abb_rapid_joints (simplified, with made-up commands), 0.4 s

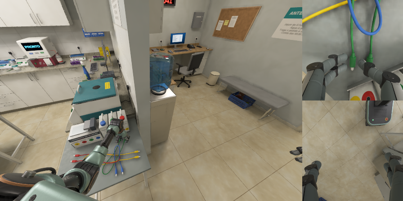R joints 15 94 108 -82 103 109, 395 -488 1302, 0 0 -100, 0 100 0, 126, tips 0 -75 146, 12 74 147, -12 74 147. L joints 14 16 72 16 -83 -93, 498 357 855, 6 0 -100, -4 100 -1, 21, tips 0 19 145, 12 -19 147, -12 -19 147. Torso joints 883. Base. Head 15 40. Camera 135 21 1655, 74 20 -64, 26 -97 0
T_ROB_R: MoveAbsJ [15.3,93.6,108.3,-81.6,103.4,108.7], v10, fine, tool0;
T_ROB_R: g_MoveTo 126.1;
T_ROB_R: Set_thumb [0.0,-74.9,145.6];
T_ROB_R: Set_index [11.5,73.6,146.7];
T_ROB_R: Set_middle [-11.5,73.6,146.7];
T_ROB_L: MoveAbsJ [13.7,15.7,71.7,15.9,-82.8,-92.8], v10, fine, tool0;
T_ROB_L: g_MoveTo 20.7;
T_ROB_L: Set_thumb [0.0,19.0,145.0];
T_ROB_L: Set_index [11.5,-18.8,146.5];
T_ROB_L: Set_middle [-11.5,-18.8,146.5];
Set_torso [883.3];
Set_base [0.0,0.0,0.0];
Set_head [15.1,39.9];

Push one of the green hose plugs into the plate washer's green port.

T_ROB_R: MoveAbsJ [14.2,95.1,108.2,-80.7,101.9,108.6], v20, fine, tool0;
T_ROB_L: MoveAbsJ [14.6,14.9,66.7,15.2,-78.6,-93.9], v50, fine, tool0;
T_ROB_L: g_MoveTo 22.9;
T_ROB_L: Set_thumb [0.0,20.4,145.5];
T_ROB_L: Set_index [11.5,-19.7,146.9];
T_ROB_L: Set_middle [-11.5,-19.7,146.9];
Set_base [-0.2,0.1,0.0];
